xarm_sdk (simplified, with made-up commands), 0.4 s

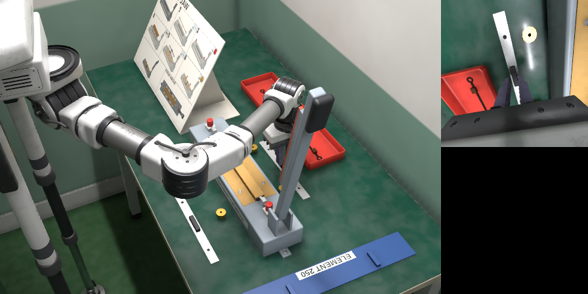R 766 -76 39, 0 0 -100, -99 -16 0, 17. Base. Camera 359 -1028 1055, 17 71 -69, 96 -27 -3
arm.set_servo_cartesian([766.4, -76.1, 38.9, -180.0, 0.2, -80.7])
arm.set_gripper_position(130)
base.move(0.0, 0.0, 0.0)

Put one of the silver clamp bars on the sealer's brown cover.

arm.set_servo_cartesian([765.9, -76.6, 19.3, -180.0, 0.2, -80.7])
